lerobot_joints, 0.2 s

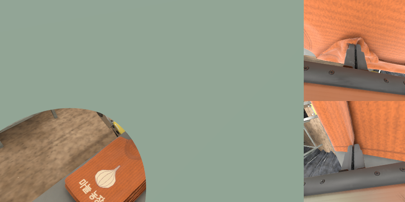R joints 109 32 -124 68 -51 104 -63, 446 -256 23, -54 0 -84, 84 0 -54, 2. L joints 103 18 -120 38 -54 110 16, 521 243 42, -46 0 -89, 0 -100 0, 2. Torso joints 241. Base. Camera 1041 -764 750, -58 60 -56, 75 66 -8
{"right_j1.pos": 108.6, "right_j2.pos": 32.4, "right_j3.pos": -124.3, "right_j4.pos": 67.6, "right_j5.pos": -51.0, "right_j6.pos": 104.1, "right_j7.pos": -62.8, "right_grip.pos": 2, "left_j1.pos": 102.7, "left_j2.pos": 18.4, "left_j3.pos": -120.4, "left_j4.pos": 37.9, "left_j5.pos": -54.4, "left_j6.pos": 110.4, "left_j7.pos": 15.7, "left_grip.pos": 2, "t1.pos": 240.6, "forward.pos": 0.0, "left.pos": 0.0, "turn_left.pos": 0.0}

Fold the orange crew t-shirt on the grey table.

{"right_j1.pos": 108.5, "right_j2.pos": 32.4, "right_j3.pos": -124.3, "right_j4.pos": 67.6, "right_j5.pos": -50.9, "right_j6.pos": 104.1, "right_j7.pos": -62.8, "right_grip.pos": 3, "left_j1.pos": 101.0, "left_j2.pos": 16.8, "left_j3.pos": -120.5, "left_j4.pos": 34.0, "left_j5.pos": -54.8, "left_j6.pos": 110.9, "left_j7.pos": 13.7, "left_grip.pos": 3, "t1.pos": 240.7, "forward.pos": 0.0, "left.pos": 0.0, "turn_left.pos": 0.0}
